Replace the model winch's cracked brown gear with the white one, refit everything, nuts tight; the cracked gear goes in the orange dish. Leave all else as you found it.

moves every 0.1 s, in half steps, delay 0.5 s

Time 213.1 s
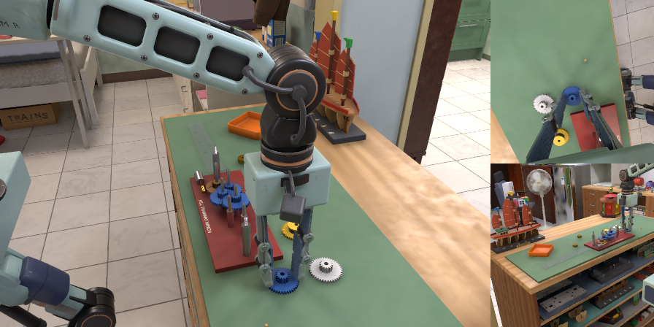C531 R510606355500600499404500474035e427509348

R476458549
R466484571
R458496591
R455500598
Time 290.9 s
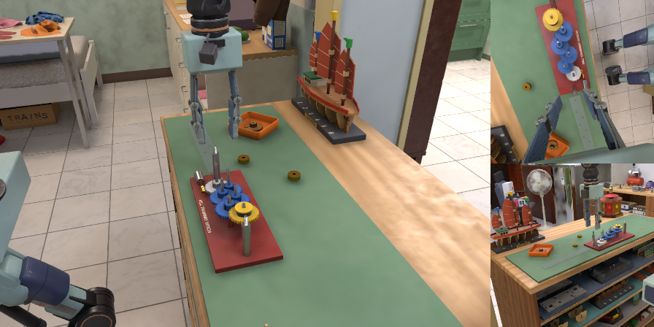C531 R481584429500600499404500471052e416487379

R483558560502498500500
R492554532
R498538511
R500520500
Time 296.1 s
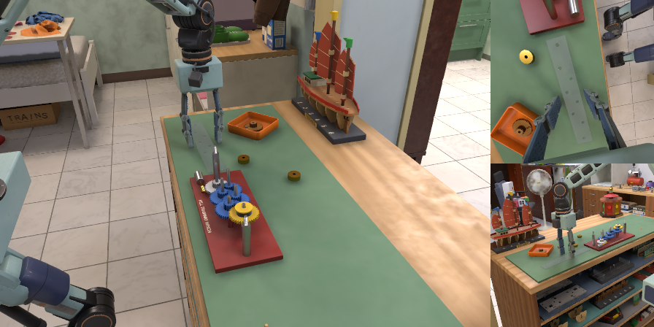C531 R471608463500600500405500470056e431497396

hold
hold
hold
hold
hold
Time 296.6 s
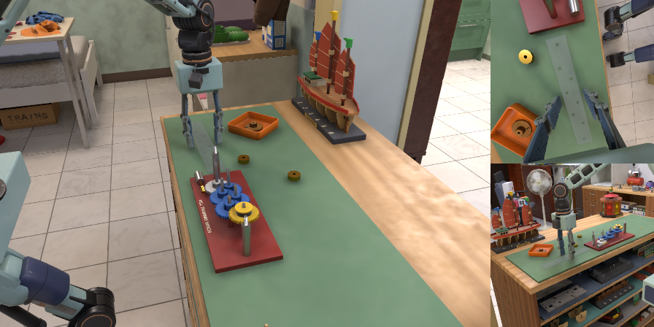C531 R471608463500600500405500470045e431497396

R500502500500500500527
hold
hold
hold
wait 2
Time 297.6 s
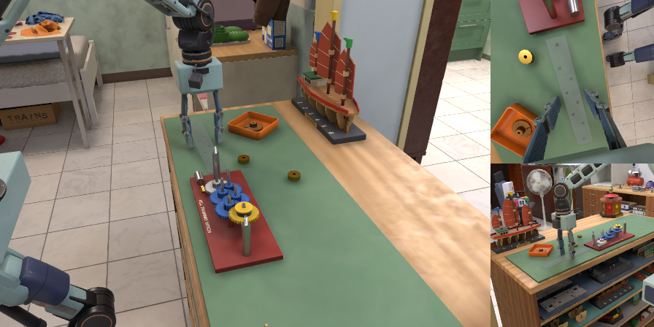C531 R471608463500600500405500470057e431497396

R500456502
R500468500
R500484500
hold
R500498500
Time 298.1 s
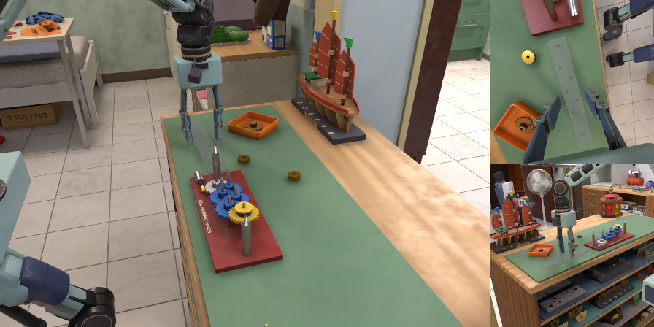C531 R471603463500600500405500470057e429496395

hold
hold
R500516500
R500532500
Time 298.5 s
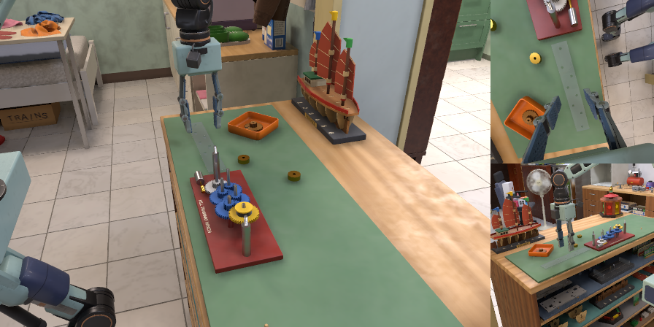C531 R471597463500600500405500470057e428494394

R500542500
R500546500
R498536500
R500520500
R500510498
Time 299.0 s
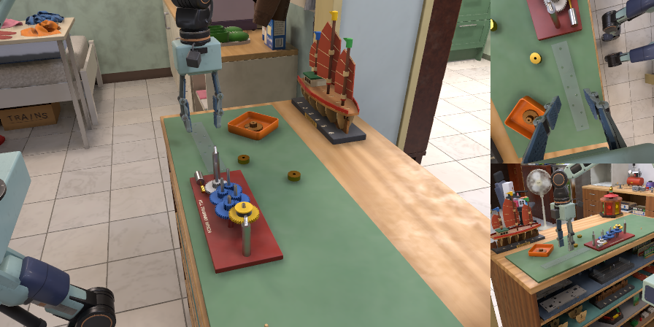C531 R471599463500600500405500470057e429495395

hold
hold
R500498500500500500473
hold
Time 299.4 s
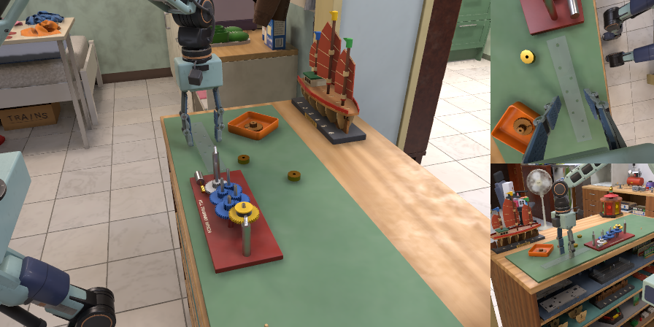C531 R471607464500600500405500470057e431498396

hold
hold
hold
hold
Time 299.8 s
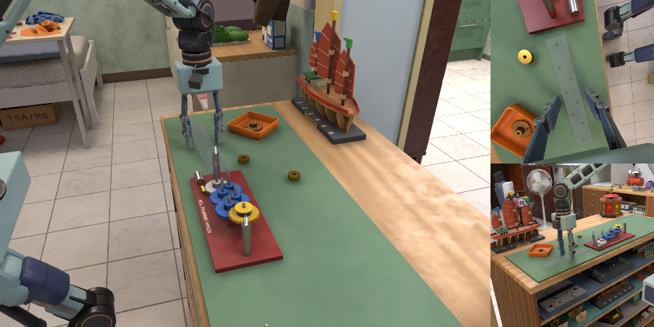C531 R471608463500600500405500470057e432498396

hold
hold
R500504500500500500527
hold
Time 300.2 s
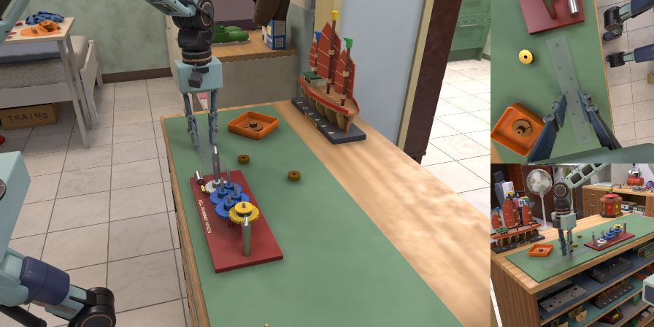C531 R471608463500600500405500470030e431498396

hold
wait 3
R500492500
R500480500
R500466500
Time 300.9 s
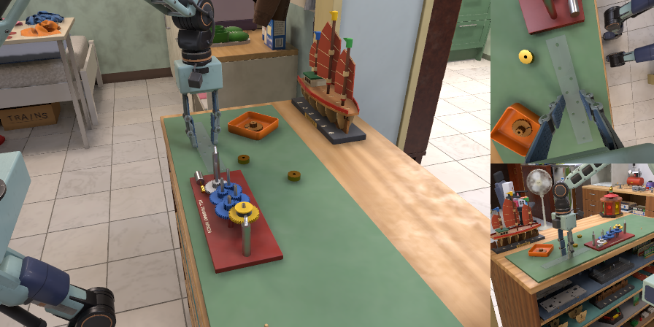C531 R471608463500600500405500470055e432498396

R500456500
R500456500
R500468500
R502484500
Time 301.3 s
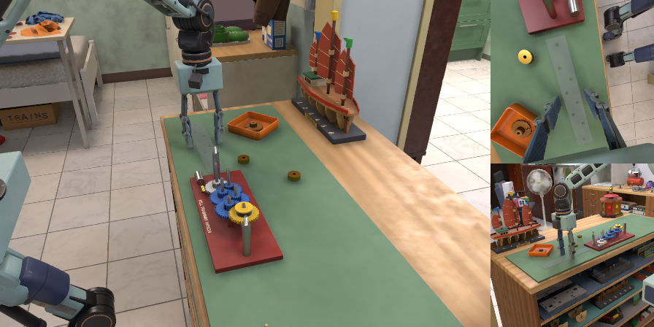C531 R471607463500600500405500470057e431497396

R500494500
hold
hold
hold
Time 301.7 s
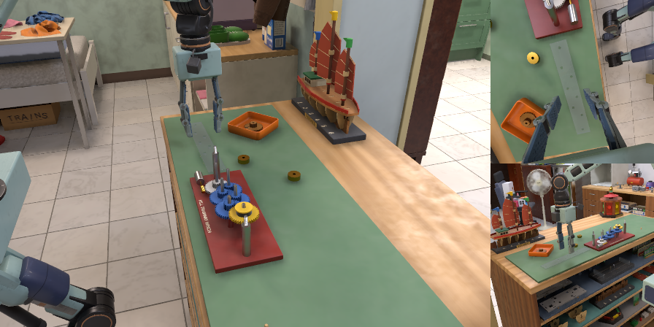C531 R471598463500600500405500470057e427494395

R500516500
R500532500
R500544500
R500544502e521518502
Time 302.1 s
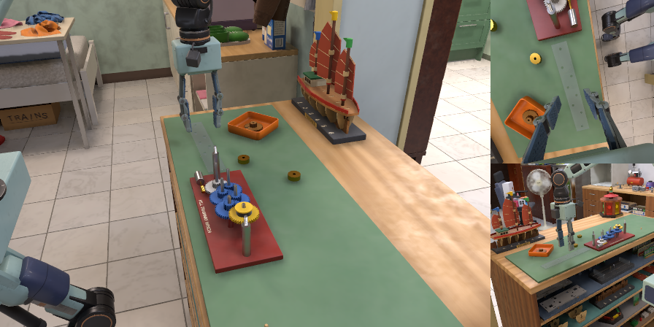C531 R471597463500600500405500470057e427494395

R498536500
R500522500
hold
hold
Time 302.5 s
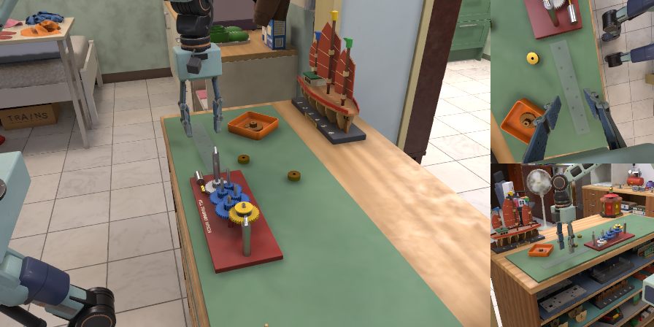C531 R471603463500600500405500470057e429496396

R500500500500500500474
hold
hold
hold
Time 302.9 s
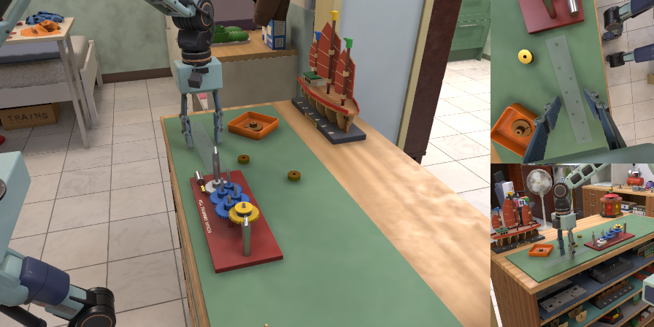C531 R471608463500600500405500470057e432498396

hold
hold
hold
hold
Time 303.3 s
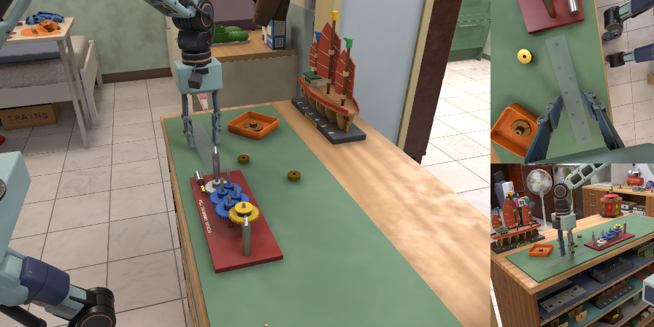C531 R471608463500600500405500470040e432498396

R500480500
R500456500
R502422498
R503402495
R504396487
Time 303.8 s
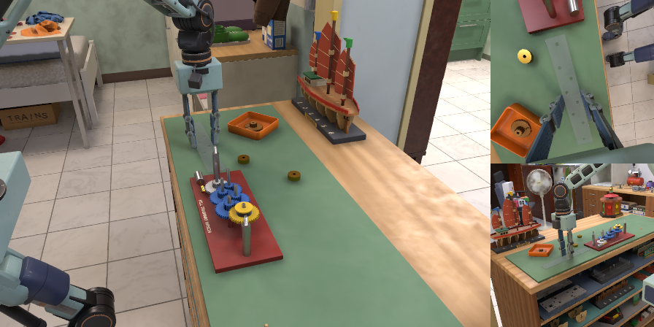C531 R471608463500600500405500470039e432498396

R506406475
R511438451e472482469
R518472430
R526492410500502502500
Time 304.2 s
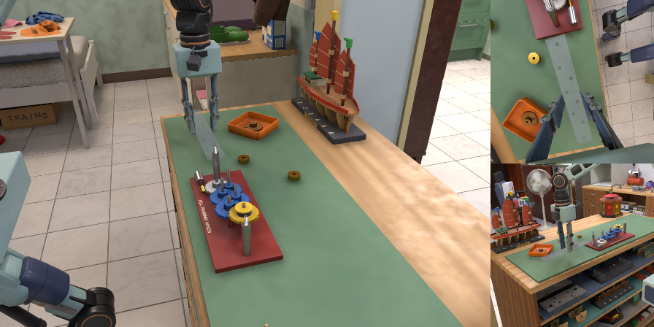C531 R471593463500600500405500470039e426493394

R528498399
R528500395498502500500
R527500393
R527500393498502500500
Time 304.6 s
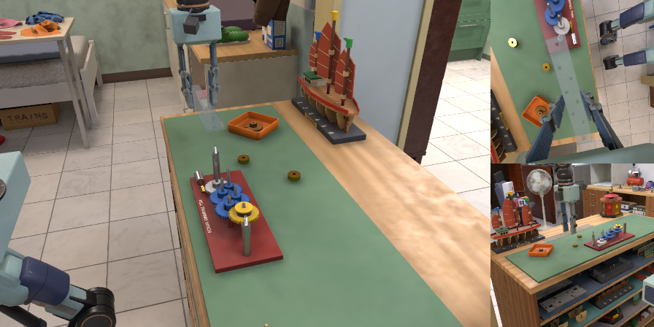C531 R474579453500600500405500469039e419488388

R529500393500502500500e484498458
R529502393500502500500e488502457
R528504395e491504461
R525512402498502498500e496508466
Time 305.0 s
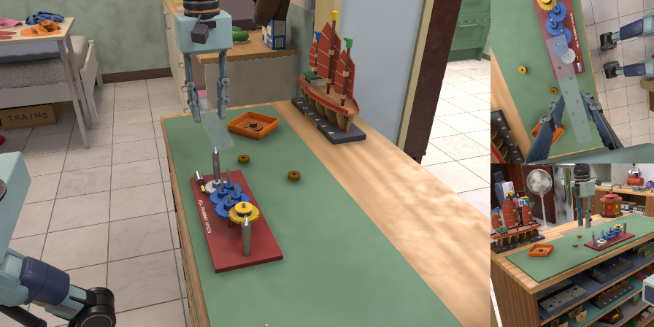C531 R480579431500600500404500471039e413486379

R522520419
R515526448
R506526479
R501516494
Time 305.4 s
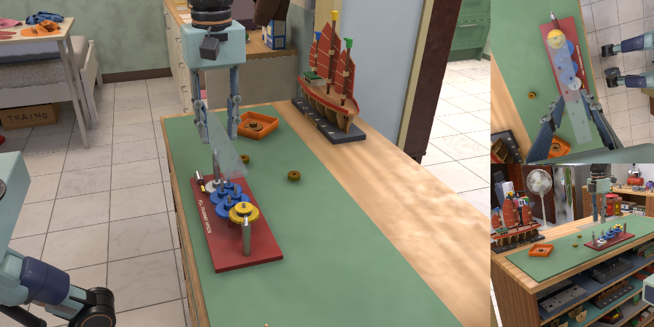C531 R486579408500600500404500472039e410486370

hold
hold
R498500502
hold
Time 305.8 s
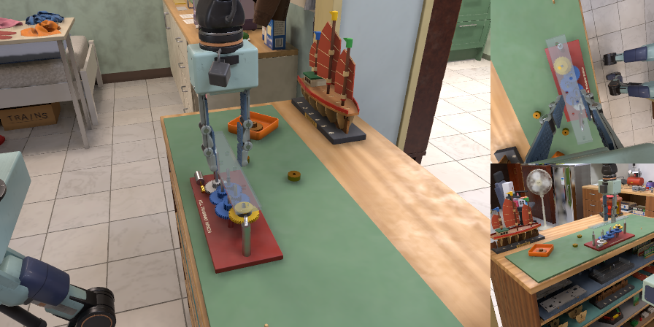C531 R489584396500600500404500473039e411488365

R500504500500502500500
R500508500
R500512500500502502500
R498512500
R500510500
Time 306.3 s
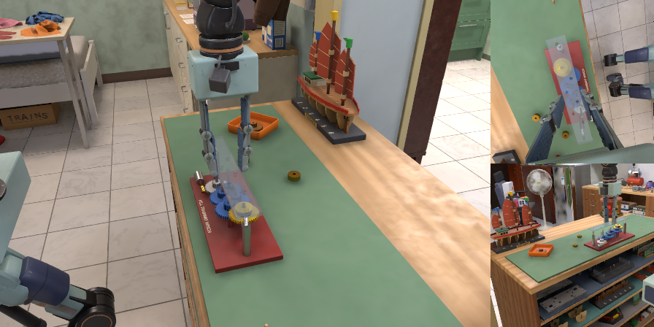C531 R489585396500600500404500473039e411488365

R500510500500500498500
R500510500
R500510500
R500510500
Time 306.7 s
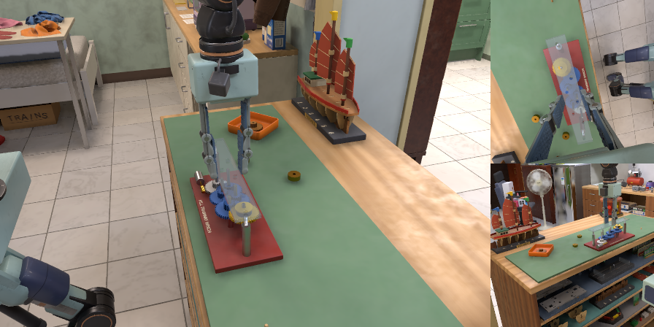C531 R489587396500600500403500474039e412489365

R500510500
hold
hold
hold
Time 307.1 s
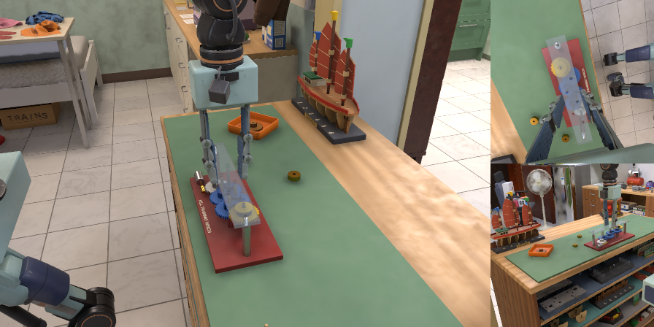C531 R489589396500600500403500474039e413489365

R500500500500500500517
hold
hold
hold
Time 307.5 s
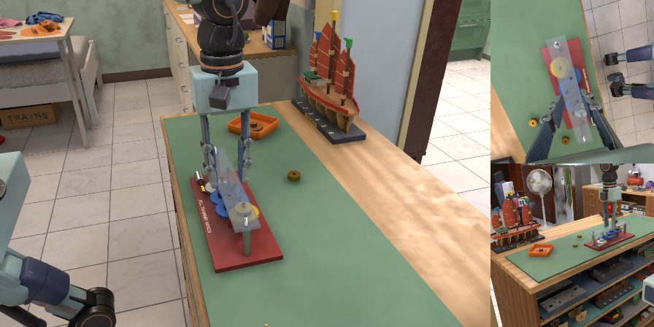C531 R489591396500600500403500474039e413489364

hold
hold
R500490500
R500474500
R503462514500486500497
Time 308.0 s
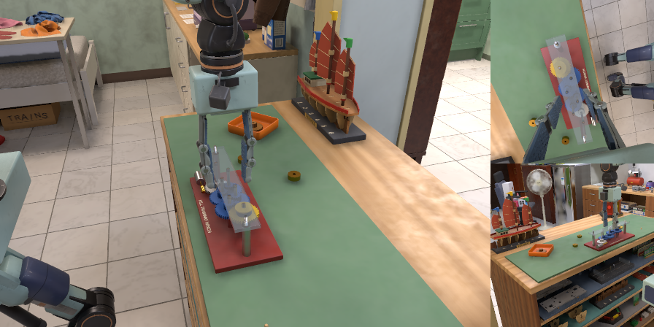C531 R489591396500600500403500474056e413489364

R505462540500462500500
R511472569500432502494
R515486595500406502500
R516496611500394500497e565540508
R517500615500390500500
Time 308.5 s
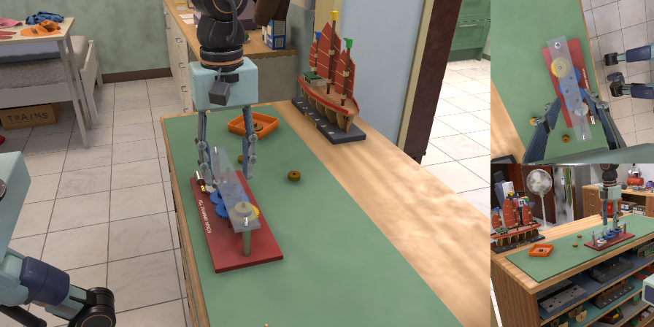C531 R489587396500600500404500473056e412488365

R516508611500390500497
R516524609502392500500
R513544591502410500500
R510566565502436500500
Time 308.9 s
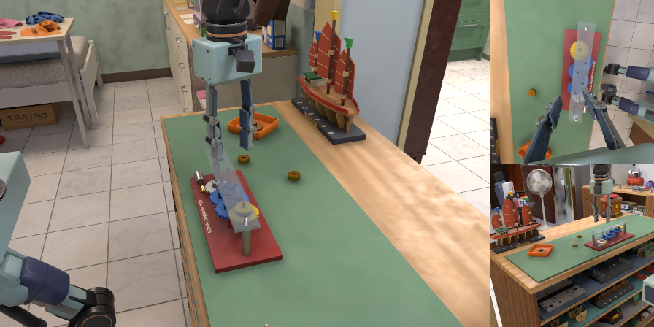C531 R492582412500600500433500426049e421493367

R505566536502464500500
R503552514
R500530502502496498500
hold
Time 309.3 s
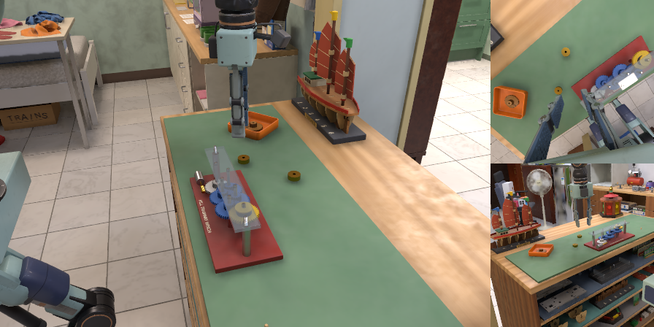C531 R495586436500600500507500400044e436505374

hold
hold
hold
R498512500
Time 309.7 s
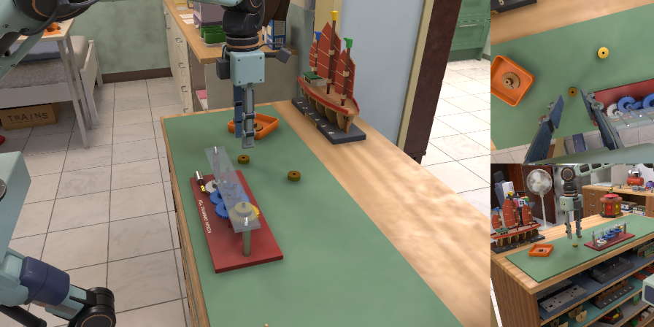C531 R496598443500600500530500404044e441510376

R498526500e509514494
R498538498
R498538498
R498528500
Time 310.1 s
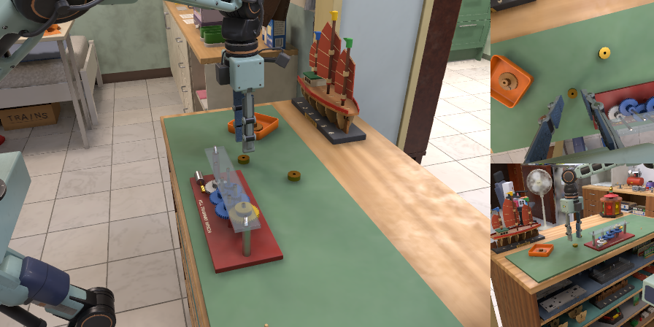C531 R496598443500600500530500405044e441510376

R500518500
hold
hold
R500500500500500500471
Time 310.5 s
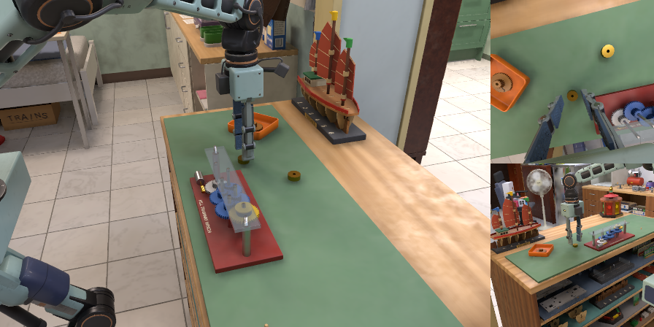C531 R495605443500600500530500405044e443513375

hold
hold
hold
hold
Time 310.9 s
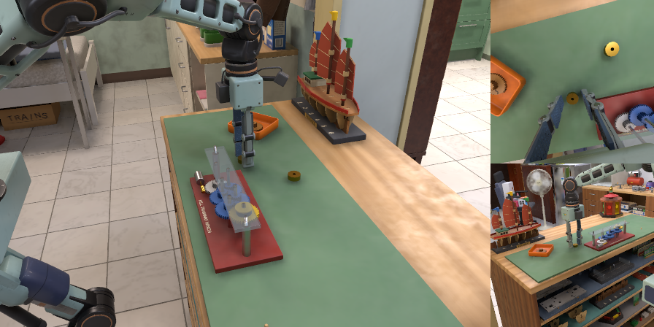C531 R495608443500600500530500405044e444514375

hold
hold
hold
R500480500
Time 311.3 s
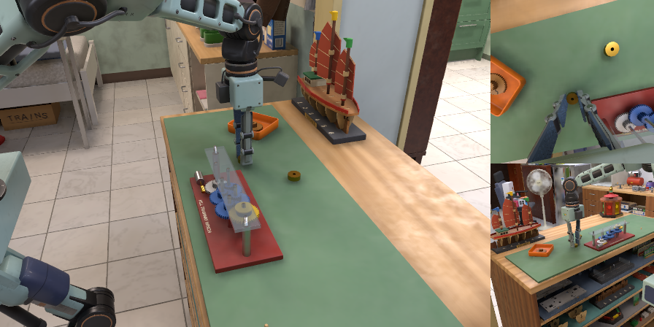C531 R495608443500600500530500405025e444514375

R500458498
R500430498
R497410496
R490402490
R479408475e464462482
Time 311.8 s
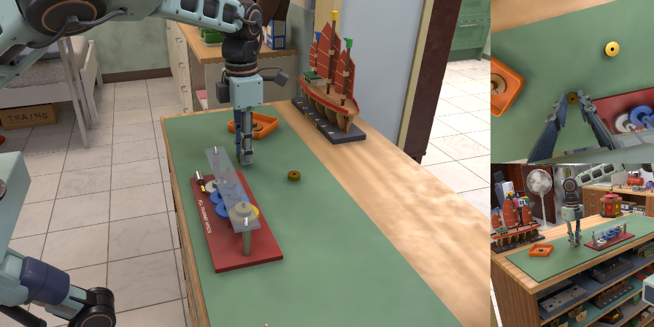C531 R495608443500600500530500405024e443513375

R463440454500496500500
R450470436500494502500
R445492433498494502500
R448498438498494502500
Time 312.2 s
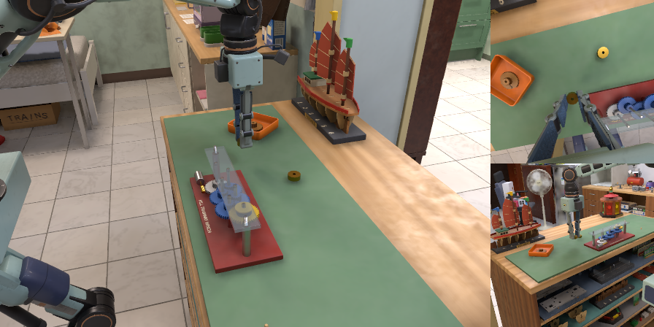C531 R495591442501600500530500405024e438506375

R461500456
R477500472500498502500
R492502487
hold
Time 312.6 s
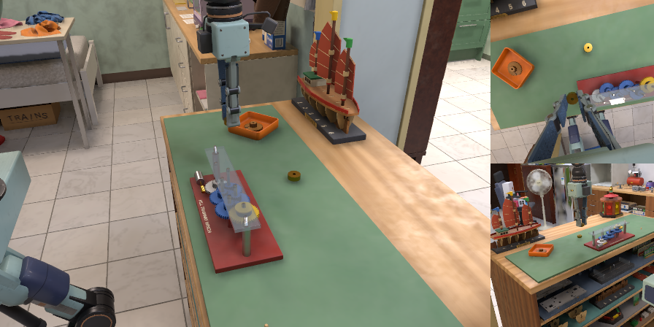C531 R486580431501600501533500405024e426498364

R500500500
hold
R500500500500498500500
R504506501500490500500
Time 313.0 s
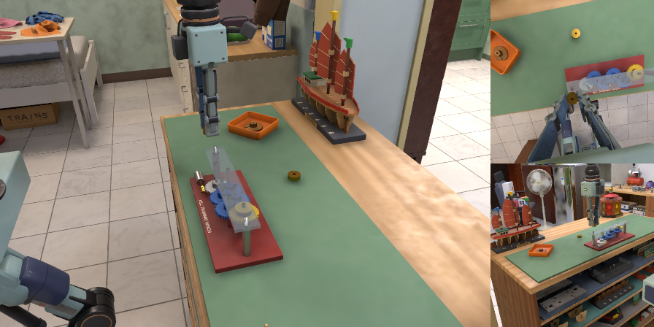C531 R479580422500600500535500406024e419495359

R509512502500480500500
R511518504500474500500
R509518504500472500500
R507516505500474498500
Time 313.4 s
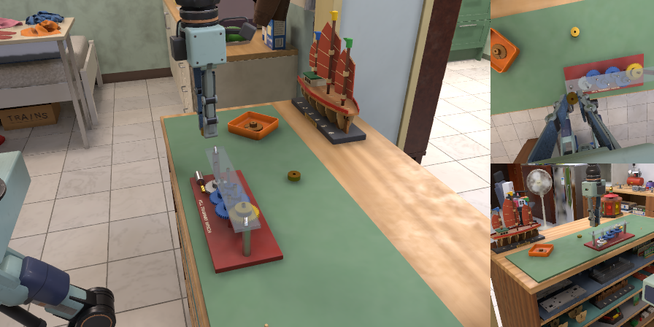C531 R479580422500600500536500407024e420495359

R507512503500480498500
R505506503500488500500
hold
R500500500
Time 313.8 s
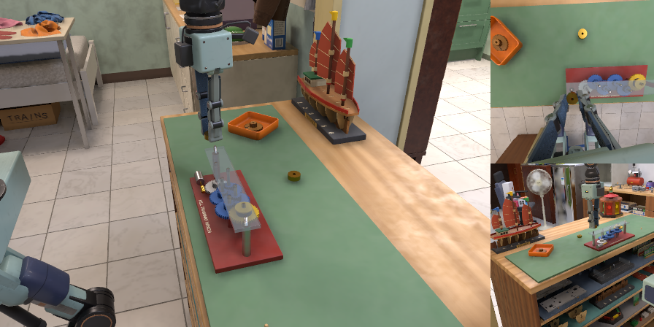C531 R481584423500600500552500414024e423499358

hold
hold
R500504500
R498508500
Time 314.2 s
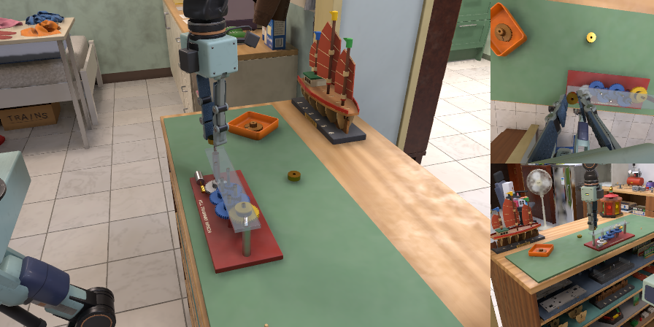C531 R482585424500600500560500420024e425500358

R498512500
R500510500
R500510500
R500510500
hold
